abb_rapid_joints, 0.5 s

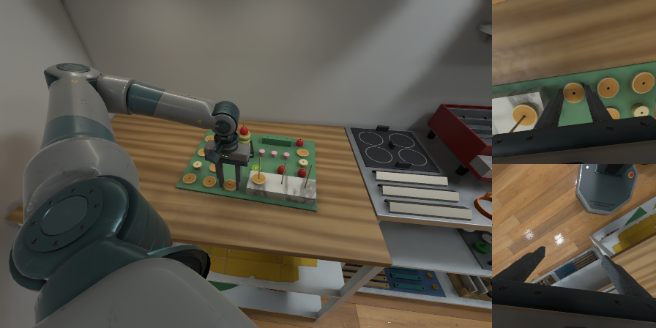R joints 84 47 -57 126 -76 115 -99, 463 -241 238, 0 0 -100, 0 100 0, 128. L joints 98 84 -114 130 -100 78 -98, 393 446 22, 0 0 -100, -57 82 0, 47. Torso joints 670. Base. Head 47 44. Camera 110 61 579, 49 53 -70, 73 -68 0
T_ROB_R: MoveAbsJ [83.6,47.0,-57.0,126.3,-76.0,115.2,-98.8], vmax, fine, tool0;
T_ROB_R: g_MoveTo 128.0;
T_ROB_L: MoveAbsJ [98.0,84.1,-114.0,130.5,-100.2,77.5,-97.6], vmax, fine, tool0;
T_ROB_L: g_MoveTo 46.8;
Set_torso [669.6];
Set_base [0.0,0.0,0.0];
Set_head [47.0,44.0];

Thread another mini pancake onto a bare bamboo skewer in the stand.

T_ROB_R: MoveAbsJ [83.7,47.1,-57.2,126.3,-76.1,115.1,-98.9], vmax, fine, tool0;
T_ROB_L: MoveAbsJ [110.4,81.5,-110.1,131.3,-88.0,88.3,-95.7], vmax, fine, tool0;
T_ROB_L: g_MoveTo 45.0;
Set_head [46.9,44.0];
